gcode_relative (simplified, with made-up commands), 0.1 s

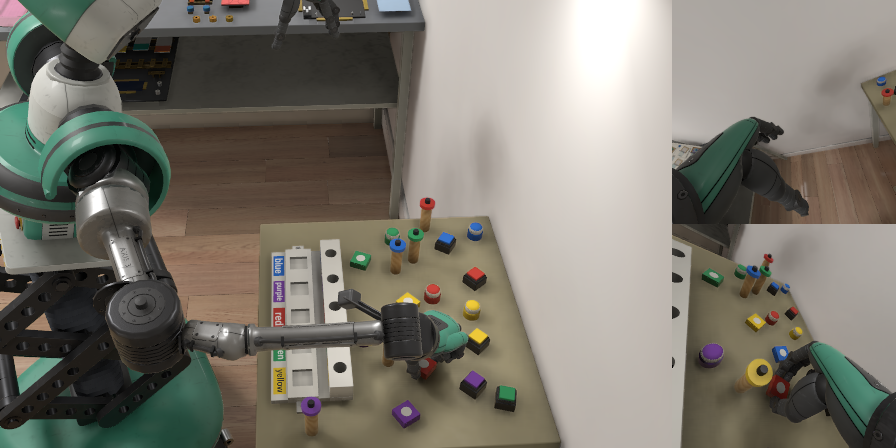R 461 -595 23, 3 2 -100, 89 45 4, 27, tips 15 22 125, 24 64 126, 6 64 126, -10 40 66, -21 39 60. L 513 -17 287, 0 0 -100, -100 0 0, 96, tips 15 12 123, 21 -106 124, 4 -106 125, -13 -107 122, -28 -104 102. Base. Camera 27 -1178 960, 32 67 -67, 91 -42 1

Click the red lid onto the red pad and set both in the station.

T1 G91 G1 X13.3 Y9.2 Z6.5 A0.1 B0.1 C-0.9 S11.6
T1 M100 (thumb) 0.0 5.8 -0.9
T1 M100 (index) -0.7 -1.6 -1.1
T1 M100 (middle) 0.0 -2.0 -0.9
T1 M100 (ring) 0.0 -0.1 -1.9
T1 M100 (little) 0.4 0.0 -1.6
